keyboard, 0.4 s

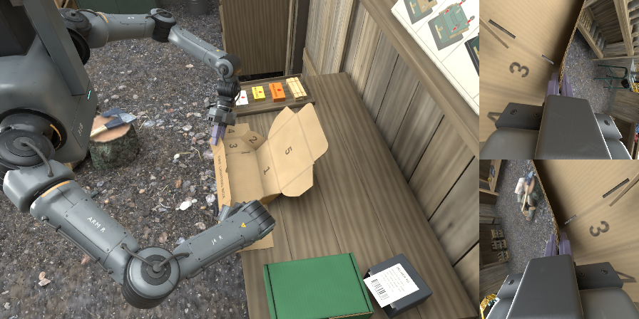R -91 952 585, -40 68 61, 81 58 -11, 7. L -129 951 895, -25 68 -68, -76 -58 -30, 7. Base. Camera 989, -3 76 65, 100 5 0

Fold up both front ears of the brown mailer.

R> a10 s7 k12 q14 l21 x7 L> a13 w4 i17 e14 l18 x7
